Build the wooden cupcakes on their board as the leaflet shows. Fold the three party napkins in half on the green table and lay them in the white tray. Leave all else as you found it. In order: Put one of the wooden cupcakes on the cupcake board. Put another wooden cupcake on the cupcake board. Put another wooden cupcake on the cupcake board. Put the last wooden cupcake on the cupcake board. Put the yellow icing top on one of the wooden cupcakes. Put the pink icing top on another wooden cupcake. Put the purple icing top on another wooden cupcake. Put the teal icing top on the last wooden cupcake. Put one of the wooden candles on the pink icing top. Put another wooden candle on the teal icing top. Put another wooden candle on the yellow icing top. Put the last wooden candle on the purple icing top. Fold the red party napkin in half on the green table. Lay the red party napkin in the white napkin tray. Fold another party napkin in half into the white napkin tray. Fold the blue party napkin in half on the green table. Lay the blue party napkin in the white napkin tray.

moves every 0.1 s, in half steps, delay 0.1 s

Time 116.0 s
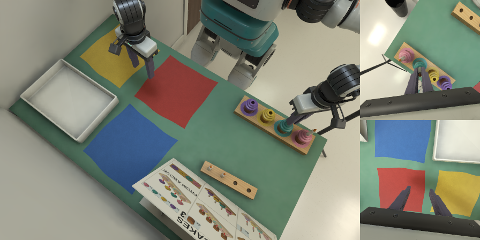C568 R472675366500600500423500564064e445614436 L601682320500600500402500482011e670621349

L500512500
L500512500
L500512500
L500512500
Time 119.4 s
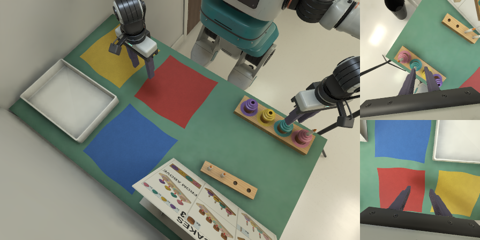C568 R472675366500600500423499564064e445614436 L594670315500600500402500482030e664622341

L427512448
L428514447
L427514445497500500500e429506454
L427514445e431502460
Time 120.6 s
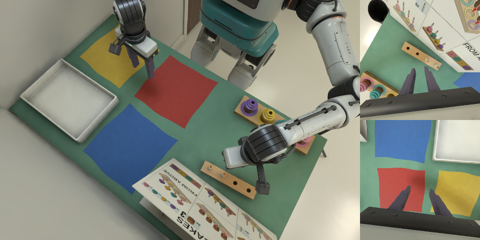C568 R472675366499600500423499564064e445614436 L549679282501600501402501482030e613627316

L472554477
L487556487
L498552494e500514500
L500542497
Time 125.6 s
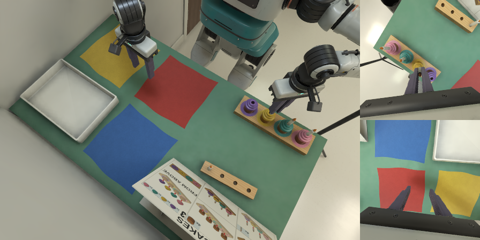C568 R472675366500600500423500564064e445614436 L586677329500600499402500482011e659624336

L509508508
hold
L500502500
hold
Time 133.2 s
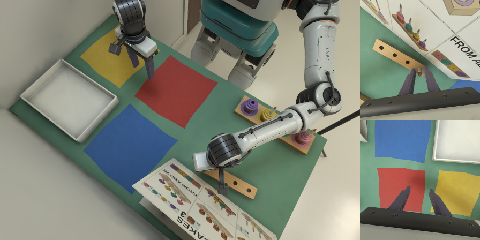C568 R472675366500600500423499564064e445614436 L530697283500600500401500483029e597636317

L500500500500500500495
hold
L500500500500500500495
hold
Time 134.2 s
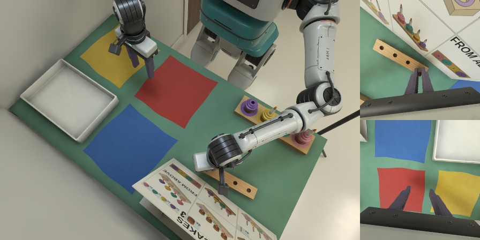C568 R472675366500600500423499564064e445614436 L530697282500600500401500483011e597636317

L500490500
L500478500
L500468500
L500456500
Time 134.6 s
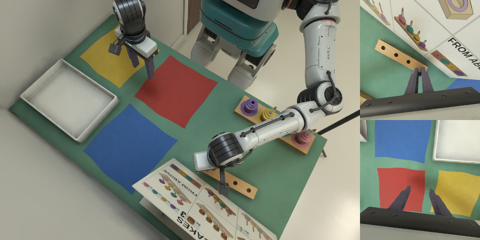C568 R472675366500600500423499564064e445614436 L530694282500600500401500483011e597635317

L501450504
L512444519
L526446536500498500500
L538456552e555484495
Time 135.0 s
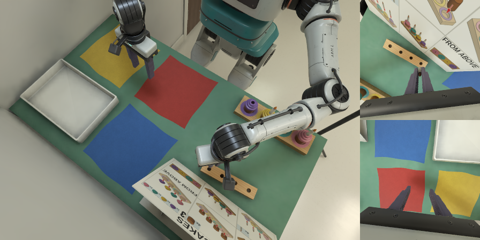C568 R472675366500600500423500564064e445614436 L532683285500600500402500483011e598631316

L544468562
L550478567e564490501
L550488570e564488504
L551492572e561488506
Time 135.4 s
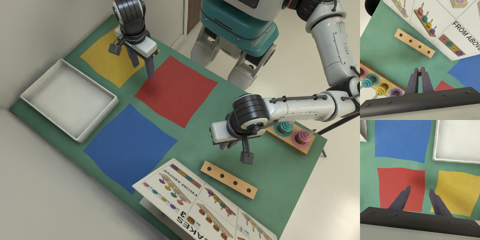C568 R472675366500600500423500564064e445613436 L541676297500600499402499482011e611628316

L551494572
L551496572
L549500573
L549502573
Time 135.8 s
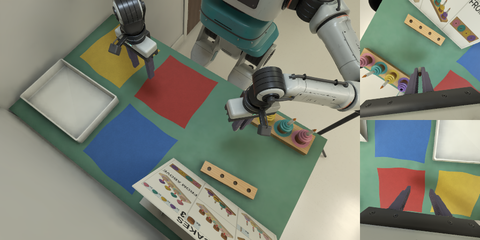C568 R472675366500600500423500564064e445614436 L553675314499600499402499482011e625627317

L549502573
L549502569
L546504566
L540506558
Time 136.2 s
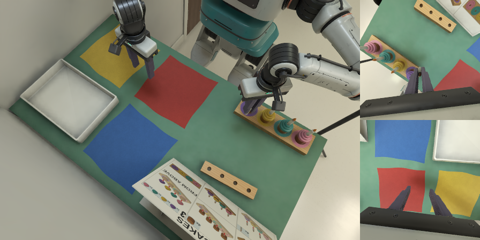C568 R472675366500600500423500564064e445614436 L563675328500600499402499482011e635627321

L533508548
L525508539
L519510528
L512510519
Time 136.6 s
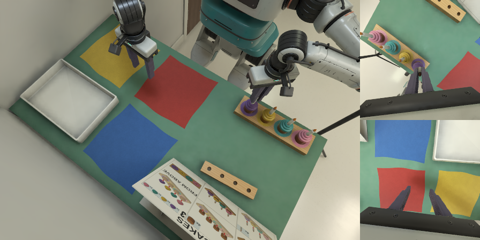C568 R472675366500600500423500564064e445614436 L570677339500600500402500482011e642627324

L506508511
hold
hold
hold
L502502499
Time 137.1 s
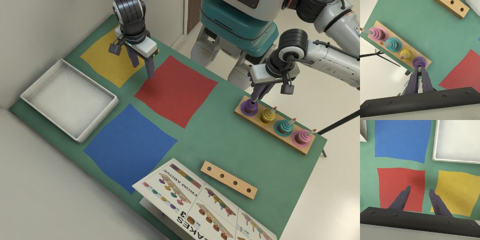C568 R472675366500600500423499564064e445614436 L572678341500600500402500482011e643627325

L502506499
L503508500
L503508500
L500508500
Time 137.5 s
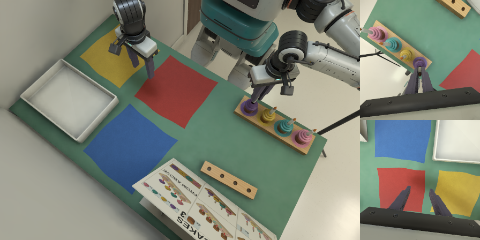C568 R472675366500600500423499564064e445614436 L572679341500600500402500482011e644627325

L500508500
L500508500
L500508500
L500508500
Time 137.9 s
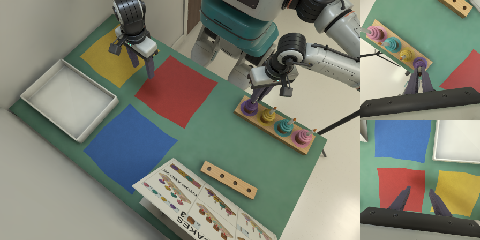C568 R472675366500600500423499564064e445614436 L572681341500600500402500482011e644627325

L500508500
L500508500
L500510500
L500510500
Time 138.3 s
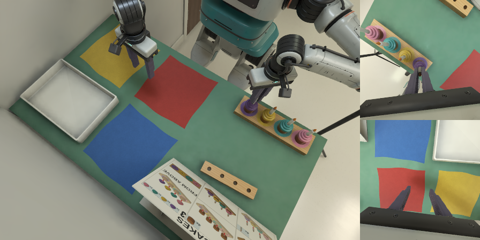C568 R472675366500600500423500564064e445614436 L572682341500600500402500482011e645628325

L501510502
L501510502
L500512500
L500510500
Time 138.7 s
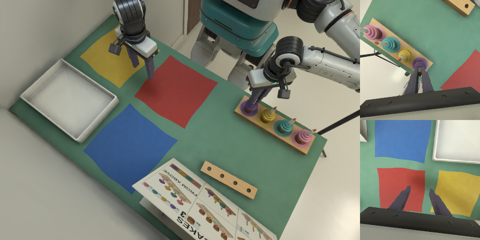C568 R472675366500600500423500564064e445614436 L572684341500600500402500482011e645628326

L500508500
hold
hold
L500500500
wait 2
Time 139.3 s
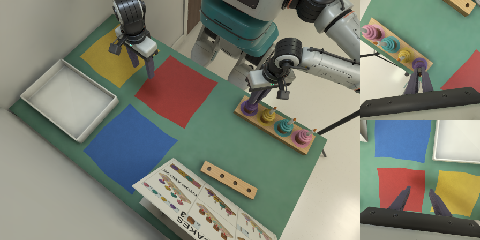C568 R472675366500600500423499564064e445614436 L572685341500600500402500482011e645629326

hold
L500500500500500500519
hold
hold
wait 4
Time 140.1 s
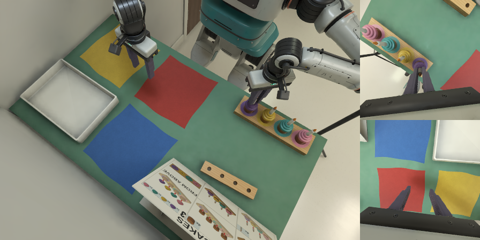C568 R472675366500600500423499564064e445614436 L572685341500600500402500482014e645629326

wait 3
R500500500500500500497
R501500502500502500500
R501500502500504500500 L501496502
R502502503500504500500 L501488502
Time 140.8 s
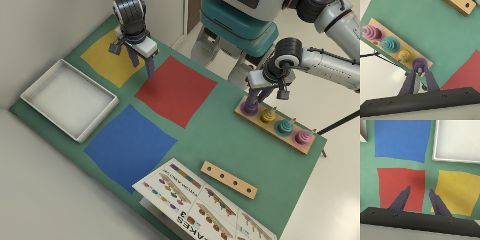C568 R472675366500600500424499565064e445614436 L572685341500600500402500482030e645629326

R504502505500506500500 L500482500
R504502505500508500500 L499480498
R504502505500510500500 L500474500
R505502506500512500500 L500470500
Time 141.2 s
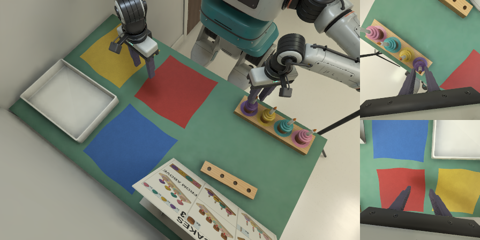C568 R472675367499600500427499569061e444614436 L572681341500600500402500482030e644628325

R506504508500514500500 L500466500500504500500
R507504509500514500500 L500464500500512500500
R507506509500516500500 L493462501500524500500
R507506509500518500500 L486464501499532498500
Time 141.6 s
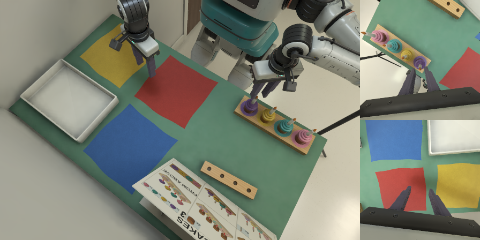C568 R474676369499600500435499576061e444614437 L572673341500600500401500488030e643626325

R509508511500520500500 L476474501499536498500
R510510510500522500500 L466484501500538500500
R510510510500522500500 L461492505500540500500e457488480
R510512510502522499500e498500504 L458496505500538500532e458480485
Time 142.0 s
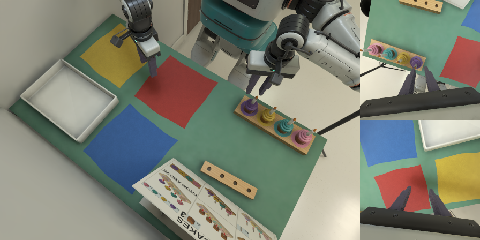C568 R476678371499600500448499585061e443614438 L566668342500600500401500516030e635625321

R510514510499524498500e498504504 L458500505500538500500e460478488
R509514508499524498500 L458502505500538500500e460486488
R509514508500524500500 L459502506500538500500e456496489
R511516507500524500500 L459504506500538500500e457496490
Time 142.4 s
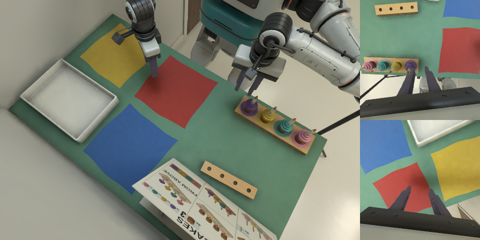C568 R478681373500600500464500593061e443615439 L557668343501600500410501544044e625621318

R511516504500524500500 L459506506501538502500e461484495
R508516504500524500500 L458506508501536502500e464482496
R508516504500524500500 L461508508498536501500e456496496
R508516504500524500500 L461508508498538501500e456506496
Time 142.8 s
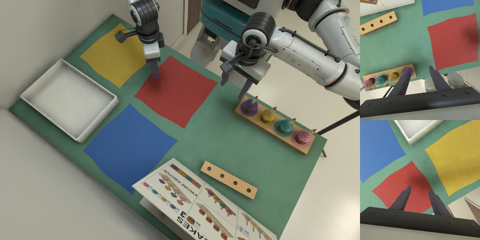C568 R480684374499600500480500598061e443616439 L549669344501600500424500565062e616619316

R508516504500522500500 L461508508500538500500e459506496
R508518504499522498500 L461508508500538500500e460502498
R507518502499524498500 L461512508501538502500
R506518501500524500500 L461514508501538502500
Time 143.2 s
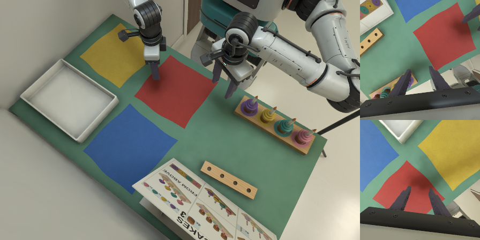C568 R482688375500600500500500600061e443618439 L539671346501600500450501586062e606619315

R506518501500524500500 L463518508500538500500
R507518502500524500500 L466522509498538501500
R506518501500524500500 L469526506498536501500
R507518499500524500500 L472530507500536500500
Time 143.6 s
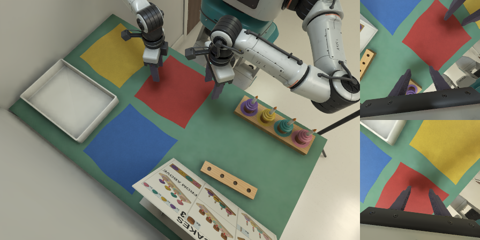C568 R483692375500600500518500598061e443620439 L531675348500600500477500597062e598622316

R506518501500524500500 L475534507500538500500
R506518501500524500500 L478534504500538500500
R504516499500522500500 L481536505501538502500
R503516498500520500500 L484538505501538502500
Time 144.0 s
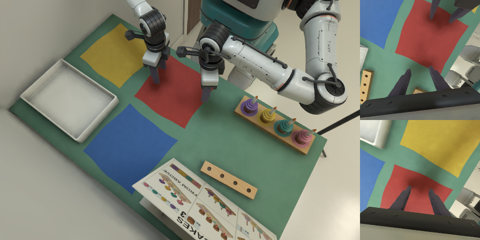C568 R484696375500600500536500593061e443621438 L526683349501600500505500600062e593626316

R504516499500520500500 L485538504498538501500
R504514499499520498500 L488538504498538501500
R504512499499516498500 L491538505500536500500
R502512499500514500500 L492538503500534500500
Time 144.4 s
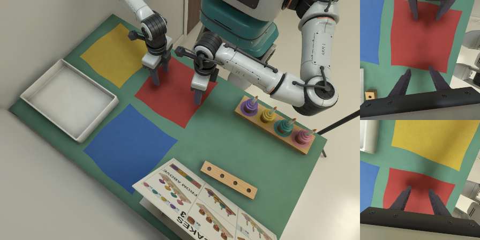C568 R485699375500600500550500587061e443623437 L523691350500600500534500594062e590630317

R502510499500512500500 L494534502500532500500
R503508498500508500500 L496530501500528500500e498508501
R503508500 L496526501500518500500e500504500
R503508500 L497522502500508500500
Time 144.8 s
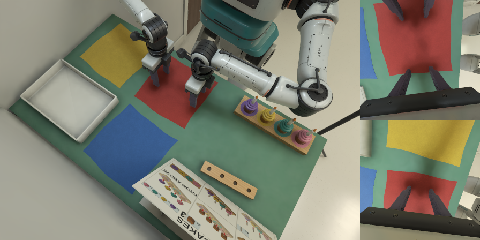C568 R486701375500600500556500583061e443625436 L522699351501600500554500584062e589633318

L500518503500504500500
R500504500 L498514501
L499510498
hold
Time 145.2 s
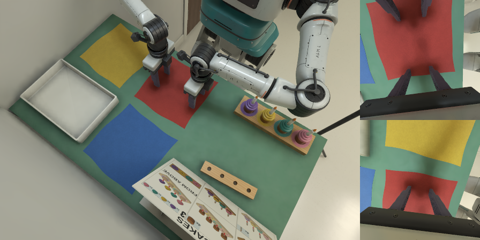C568 R486702375500600500556500583061e444625436 L521702351501600500556500583062e589635318

R499500498 L500502500
hold
hold
hold
R500504500 L500502500
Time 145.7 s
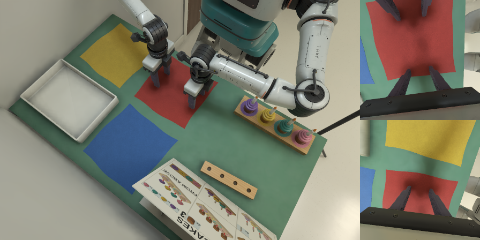C568 R486703375500600500556500583061e444625436 L521703351500600500556500583062e589635318

R500510500 L500508500501498502500
R501514502 L500510500
R503514500 L500506500
R502512499 L500504500
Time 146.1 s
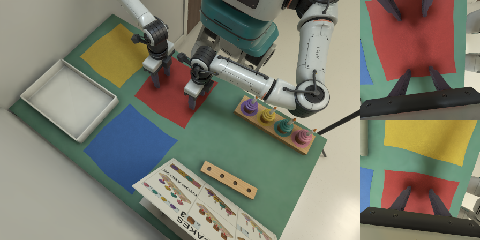C568 R486705375500600500556500583061e444626436 L521704351500600500556500583062e589636318

R500510500 L500504500
L500506500
hold
R500508500
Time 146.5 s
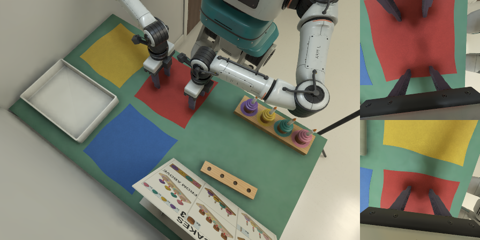C568 R486705375500600500556500583061e444627436 L521705351500600500556500583062e589636318

L500504500
R500506500
hold
R500506500500500500496 L500506500500500500495
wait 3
L499506498
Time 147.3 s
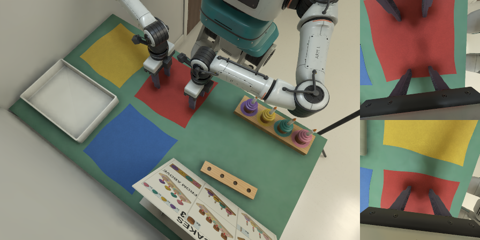C568 R486705375500600500556500583061e444627436 L521705351500600500556500583058e589637318

R500508500
R500508500500502500494 L499506498500500500494
hold
R499506498500500500500
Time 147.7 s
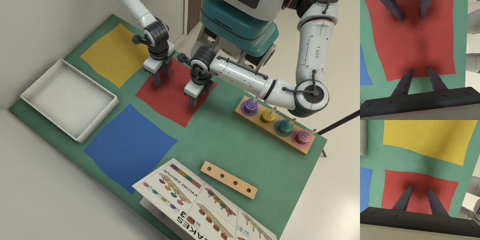C568 R486705375500600500556500583053e444627436 L521705351500600500556500583052e589637318

hold
R500506500500500500495 L500504500501500502495
hold
L500506500500500500500
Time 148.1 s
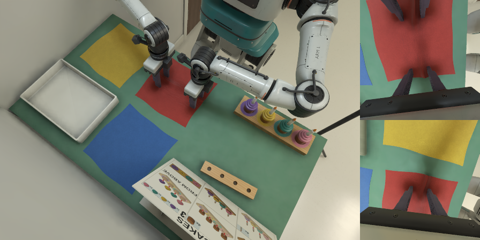C568 R486705375500600500556500583048e444627436 L521705351499600500556500583048e589637318

hold
R500508500500500500494 L500506500500500500494
hold
hold
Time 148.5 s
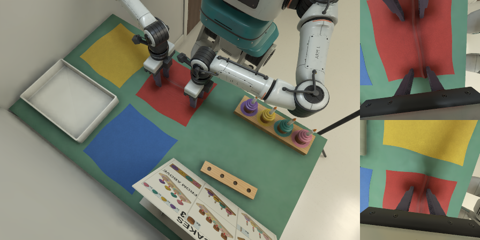C568 R486705375500600500556500583043e444627436 L521705351500600500556500583042e589637318

hold
R499506498500500500494 L500506497500500500495
hold
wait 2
R498508501500500500495 L500506497500500500494
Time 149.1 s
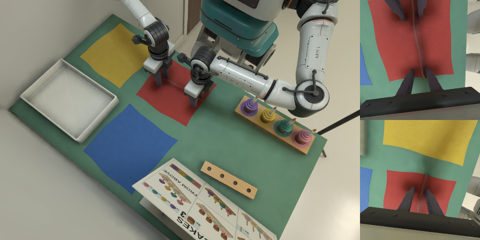C568 R486705375500600500556500583037e444627436 L521705351500600500556500583038e589637318

hold
R498506501
hold
R498508501500502500494 L502506499500500500495
hold
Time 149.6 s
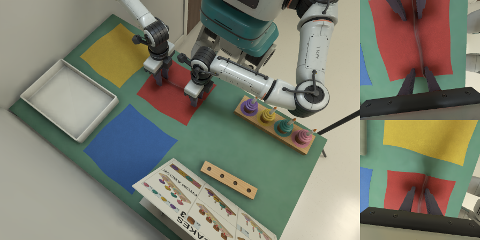C568 R486705375500600500556500583028e444627436 L521705351499600500556500583028e589637318

R499508498500500500500
R499506498
R497506500500500500495 L500506500500500500494
L500508500
hold
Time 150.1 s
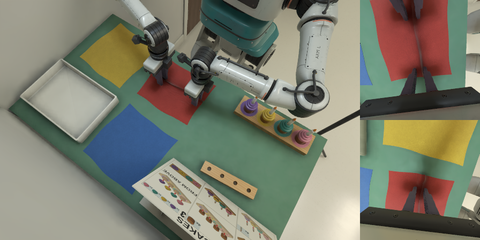C568 R486705375500600500556500583023e444627436 L521705351499600500556500583023e589637318

R500508500
R500508500500500500494 L500506500500500500495
hold
R497506500
L500508497
R497506500500500500491 L500508497500500500491
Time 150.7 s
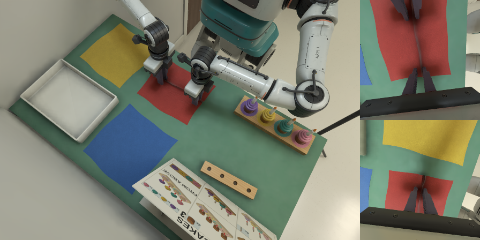C568 R486705375500600500556500583018e444627436 L521705351499600500556500583018e589637318

hold
R496508498500500500497 L499506496500500500497
hold
hold
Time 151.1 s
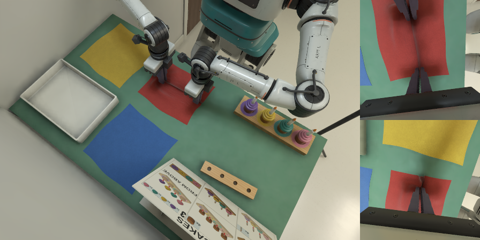C568 R487705375500600500556500583007e444627436 L522705352500600500556500583006e589637318

hold
R496506501
hold
hold
hold
hold
hold
R494508499
hold
R494506499
hold
hold
hold
hold
hold
hold
R494508499
hold
R494506499
hold
hold
hold
hold
hold
hold
hold
R494508499
hold
R494506499
hold
hold
hold
hold
hold
hold
hold
hold
hold
hold
R494508499
hold
R494506499
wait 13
R496502498 L498502494497500500500
R496494498500500503500 L498494494
